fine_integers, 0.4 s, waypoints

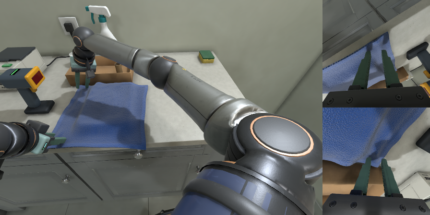R 690 -232 931, 40 18 -90, 32 89 32, 23. L 503 -46 929, 49 -32 -81, 84 44 33, 25. Camera 94 -61 1320, 46 -53 -71, -75 -66 0
68961,-23202,93068,5382,26935,3634,2337,50344,-4567,92924,14011,20949,65,2458

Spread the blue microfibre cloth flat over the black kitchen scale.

68963,-23162,93486,5382,26922,3634,2786,50278,-4477,93412,13996,20942,55,2761
